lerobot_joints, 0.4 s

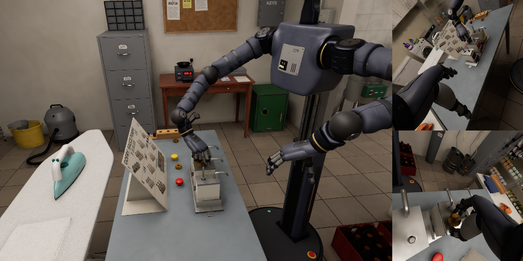R joints 61 16 -86 53 110 -65 -91, 530 -35 153, 0 1 -100, -43 90 0, 39, tips 15 20 124, 24 73 125, 6 74 125, -10 40 66, -22 40 59. L joints 74 91 -91 109 114 -46 -51, 419 381 327, 0 0 -100, -57 82 0, 96, tips 15 12 123, 21 -106 124, 4 -106 125, -13 -107 122, -28 -104 102. Torso joints 934. Base. Camera 934 838 807, -36 -81 -46, -91 41 -2
{"right_j1.pos": 61.0, "right_j2.pos": 15.6, "right_j3.pos": -86.0, "right_j4.pos": 52.7, "right_j5.pos": 109.5, "right_j6.pos": -65.5, "right_j7.pos": -91.3, "right_grip.pos": 40, "right_thumb_x.pos": 15.0, "right_thumb_y.pos": 19.8, "right_thumb_z.pos": 124.2, "right_index_x.pos": 23.9, "right_index_y.pos": 73.3, "right_index_z.pos": 125.4, "right_middle_x.pos": 6.0, "right_middle_y.pos": 73.7, "right_middle_z.pos": 125.3, "right_ring_x.pos": -10.0, "right_ring_y.pos": 40.4, "right_ring_z.pos": 65.8, "right_little_x.pos": -21.8, "right_little_y.pos": 39.5, "right_little_z.pos": 59.3, "left_j1.pos": 73.8, "left_j2.pos": 90.8, "left_j3.pos": -90.8, "left_j4.pos": 109.4, "left_j5.pos": 113.5, "left_j6.pos": -46.3, "left_j7.pos": -50.9, "left_grip.pos": 100, "left_thumb_x.pos": 15.1, "left_thumb_y.pos": 12.0, "left_thumb_z.pos": 123.1, "left_index_x.pos": 21.1, "left_index_y.pos": -105.7, "left_index_z.pos": 124.2, "left_middle_x.pos": 4.0, "left_middle_y.pos": -106.2, "left_middle_z.pos": 125.3, "left_ring_x.pos": -12.5, "left_ring_y.pos": -106.9, "left_ring_z.pos": 121.5, "left_little_x.pos": -28.1, "left_little_y.pos": -104.4, "left_little_z.pos": 102.2, "t1.pos": 934.4, "forward.pos": 0.0, "left.pos": 0.0, "turn_left.pos": 0.0}

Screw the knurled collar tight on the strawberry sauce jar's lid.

{"right_j1.pos": 61.0, "right_j2.pos": 15.8, "right_j3.pos": -86.1, "right_j4.pos": 52.9, "right_j5.pos": 109.4, "right_j6.pos": -65.3, "right_j7.pos": -91.0, "right_grip.pos": 33, "right_thumb_x.pos": 15.0, "right_thumb_y.pos": 24.8, "right_thumb_z.pos": 124.2, "right_index_x.pos": 23.9, "right_index_y.pos": 68.3, "right_index_z.pos": 125.4, "right_middle_x.pos": 6.0, "right_middle_y.pos": 68.8, "right_middle_z.pos": 125.3, "right_ring_x.pos": -10.0, "right_ring_y.pos": 40.4, "right_ring_z.pos": 65.9, "right_little_x.pos": -21.6, "right_little_y.pos": 39.5, "right_little_z.pos": 59.4, "left_j1.pos": 73.8, "left_j2.pos": 90.8, "left_j3.pos": -90.8, "left_j4.pos": 109.5, "left_j5.pos": 113.4, "left_j6.pos": -46.3, "left_j7.pos": -50.7, "left_grip.pos": 100, "left_thumb_x.pos": 15.1, "left_thumb_y.pos": 12.0, "left_thumb_z.pos": 123.1, "left_index_x.pos": 21.1, "left_index_y.pos": -105.7, "left_index_z.pos": 124.2, "left_middle_x.pos": 4.0, "left_middle_y.pos": -106.2, "left_middle_z.pos": 125.3, "left_ring_x.pos": -12.5, "left_ring_y.pos": -106.9, "left_ring_z.pos": 121.5, "left_little_x.pos": -28.1, "left_little_y.pos": -104.4, "left_little_z.pos": 102.2, "t1.pos": 934.4, "forward.pos": 0.2, "left.pos": 0.0, "turn_left.pos": 0.0}
